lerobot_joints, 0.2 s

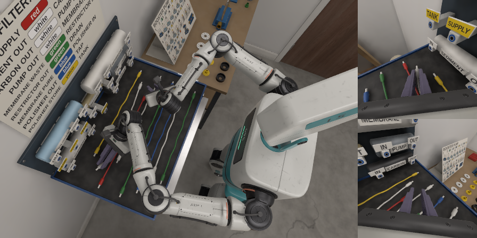R joints 102 14 -104 94 63 -103 -58, 562 -141 74, 50 -50 -71, -70 -71 0, 24. L joints 88 17 -94 70 49 -108 -64, 618 253 35, 27 66 -70, 93 -38 1, 12. Torso joints 392. Base. Camera 343 349 1030, 5 -38 -92, -93 -36 10
{"right_j1.pos": 102.2, "right_j2.pos": 13.8, "right_j3.pos": -104.5, "right_j4.pos": 94.0, "right_j5.pos": 63.5, "right_j6.pos": -102.6, "right_j7.pos": -58.3, "right_grip.pos": 19, "left_j1.pos": 87.5, "left_j2.pos": 16.6, "left_j3.pos": -93.5, "left_j4.pos": 69.6, "left_j5.pos": 49.5, "left_j6.pos": -107.6, "left_j7.pos": -63.6, "left_grip.pos": 9, "t1.pos": 392.0, "forward.pos": 0.0, "left.pos": 0.0, "turn_left.pos": 0.0}

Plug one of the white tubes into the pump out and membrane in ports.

{"right_j1.pos": 102.1, "right_j2.pos": 13.7, "right_j3.pos": -104.6, "right_j4.pos": 93.9, "right_j5.pos": 63.3, "right_j6.pos": -102.4, "right_j7.pos": -58.4, "right_grip.pos": 19, "left_j1.pos": 88.5, "left_j2.pos": 22.2, "left_j3.pos": -94.3, "left_j4.pos": 81.6, "left_j5.pos": 49.3, "left_j6.pos": -106.3, "left_j7.pos": -65.0, "left_grip.pos": 0, "t1.pos": 392.6, "forward.pos": 0.0, "left.pos": 0.0, "turn_left.pos": 0.0}
